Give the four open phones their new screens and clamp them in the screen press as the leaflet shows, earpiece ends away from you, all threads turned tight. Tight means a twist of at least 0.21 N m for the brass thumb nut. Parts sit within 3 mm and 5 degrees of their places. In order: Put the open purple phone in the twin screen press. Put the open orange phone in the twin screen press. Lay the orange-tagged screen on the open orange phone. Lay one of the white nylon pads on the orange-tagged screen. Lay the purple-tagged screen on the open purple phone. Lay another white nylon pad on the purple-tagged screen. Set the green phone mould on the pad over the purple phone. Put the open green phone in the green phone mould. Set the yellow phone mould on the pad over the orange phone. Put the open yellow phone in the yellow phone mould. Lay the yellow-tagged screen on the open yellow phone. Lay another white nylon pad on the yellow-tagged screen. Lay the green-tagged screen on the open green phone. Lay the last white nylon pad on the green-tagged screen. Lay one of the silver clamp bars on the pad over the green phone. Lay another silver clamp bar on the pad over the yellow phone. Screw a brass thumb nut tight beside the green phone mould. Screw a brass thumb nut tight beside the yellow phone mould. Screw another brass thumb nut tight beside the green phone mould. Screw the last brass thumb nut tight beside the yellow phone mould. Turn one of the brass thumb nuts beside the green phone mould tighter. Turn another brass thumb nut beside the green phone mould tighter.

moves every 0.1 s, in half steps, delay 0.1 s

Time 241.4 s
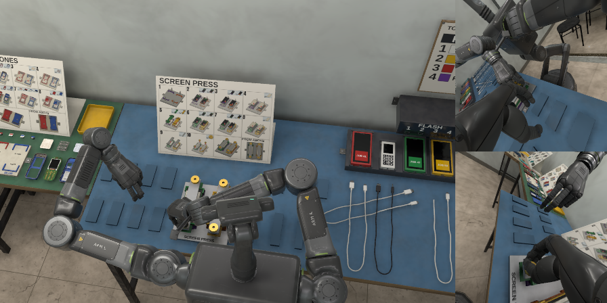C555 R437893454499600500425500566000t525548619i522554625m502563627r490543556l478542551e534834459 L396878477500600500423500564046t515484624i524423625m506423625r490460566l479461560e360850426

Rt490471506i501518501m502513499r500497508l501497507
Rt487465506i500519501m502515499
Rt486461505i500512500m502509500r500499504
Rt484465501i500506500m501503500r500500502l500500502
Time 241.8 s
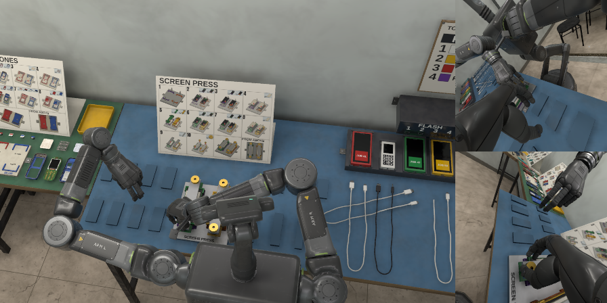C555 R438894454500600500426500568036t520524624i524574626m506577625r490540564l479539558e534834459 L396878477500600500423500564046t515484624i524423625m506423625r490460566l479461560e360850426

R503496499t496493500
R499484497t502506500m500499500r500500501
R499466497t504511501
R505444497t503507500
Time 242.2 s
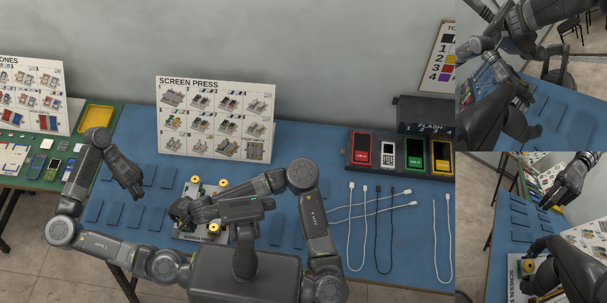C555 R439892454500600500426500567052t513511624i524577626m506578625r490540566l478539559e534833459 L396878477500600500423500564046t515484624i524423625m506423625r490460566l479461560e360850426

R516432501500498500500e515452486
R545436504500488500500e550444486
R575446507500478500500t500501500e587470496
R602468509500470500500e617516509
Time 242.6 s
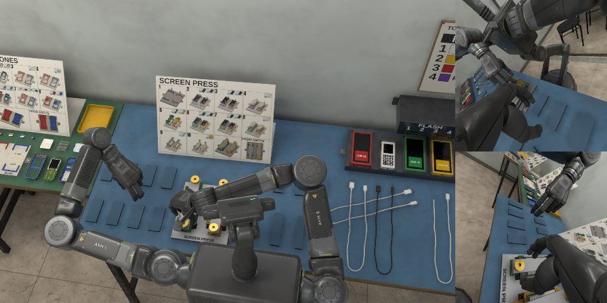C555 R442882455500600500425500566047t515516624i524577626m506577625r490540566l478539560e538826457 L396878477500600500423500564046t515484624i524423625m506423625r490460566l479461560e360850426

R613486512500466500500e626536506
R615496513500464500500
R613498512500462500500
R612500512498462499500
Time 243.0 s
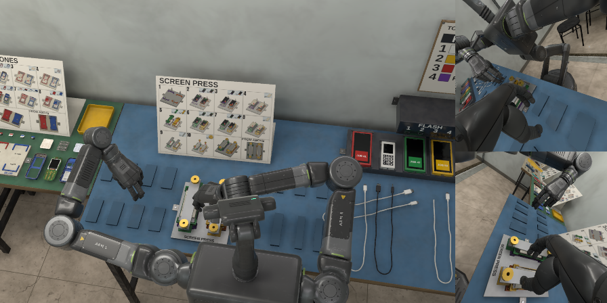C555 R465878458500600501411499546046t515516624i524577626m506577625r490540566l478539560e562830457 L396878477500600500423500564046t515484624i524423625m506423625r490460566l479461560e360850426

R613500512498462499500
R613500512498466499500
R605498512500470500500
R587498508501480498500e573526462
